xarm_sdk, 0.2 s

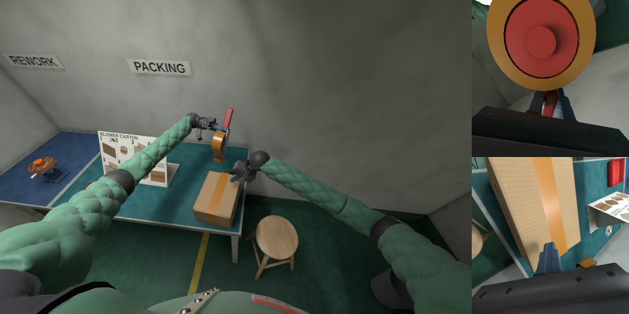R 655 65 177, 8 57 -82, 12 81 58, 0. L 888 118 308, -25 -97 -7, 70 -13 -70, 22. Base. Head 5 46. Camera 148 8 877, 69 6 -72, 8 -100 0
right.set_servo_cartesian([654.8, 65.4, 177.1, 144.9, -0.1, 171.5])
right.set_gripper_position(0)
left.set_servo_cartesian([887.9, 118.3, 307.6, -95.4, 45.3, 161.5])
left.set_gripper_position(170)
base.move(0.0, 0.0, 0.0)
head.move(4.7, 45.8)

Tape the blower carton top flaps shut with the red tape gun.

right.set_servo_cartesian([641.2, 39.2, 217.1, 145.0, -0.2, 171.5])
right.set_gripper_position(309)
left.set_servo_cartesian([882.6, 136.9, 294.8, -103.0, 50.3, 149.4])
left.set_gripper_position(0)
base.move(0.0, 0.1, 0.0)
